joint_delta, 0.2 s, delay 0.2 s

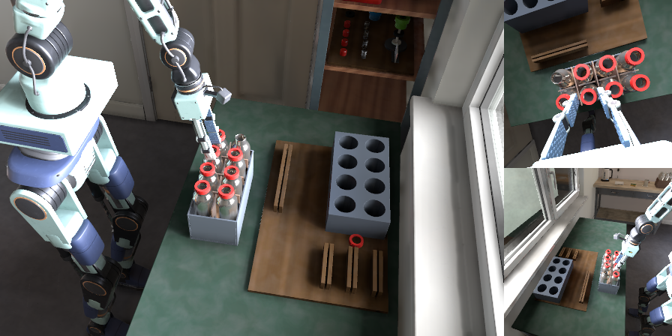R joints -1 16 4 140 -7 12 9, 396 27 203, 21 1 -98, 5 -100 0, 46. Torso joints 452. Base. Camera 669 -811 1101, -13 65 -75, 98 21 1

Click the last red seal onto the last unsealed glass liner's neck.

R536500531409482603411500 B500500500
